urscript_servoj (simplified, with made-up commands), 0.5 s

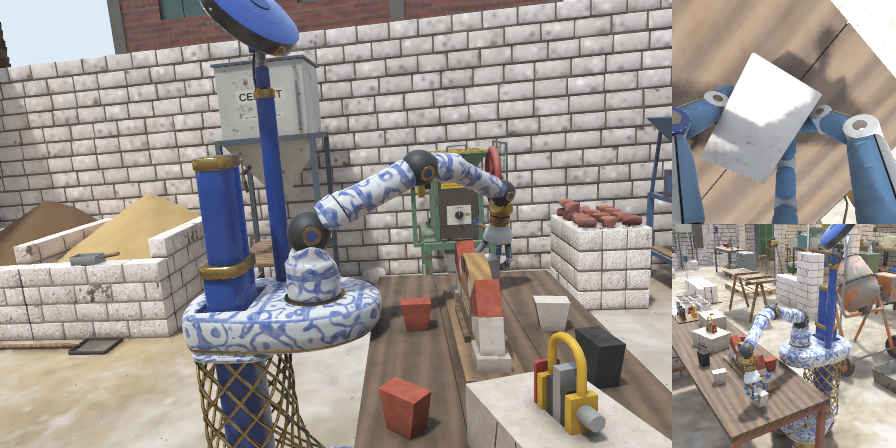R joints -20 61 21 58 -4 59 21, 581 365 66, -5 26 -97, 98 19 0, 37, tips 0 -51 148, 11 9 141, -11 9 141. Torso joints 480. Base. Camera 315 -1155 524, -15 97 -19, 99 14 -8
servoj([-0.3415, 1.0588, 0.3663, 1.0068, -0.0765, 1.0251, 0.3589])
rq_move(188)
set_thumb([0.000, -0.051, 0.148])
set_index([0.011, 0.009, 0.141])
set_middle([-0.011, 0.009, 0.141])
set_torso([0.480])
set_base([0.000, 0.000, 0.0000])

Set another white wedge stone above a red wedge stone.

servoj([-0.4157, 0.9473, 0.3193, 0.8281, -0.1069, 1.3262, 0.4505])
rq_move(214)
set_thumb([0.000, -0.022, 0.142])
set_index([0.001, -0.010, 0.129])
set_middle([-0.001, -0.010, 0.129])
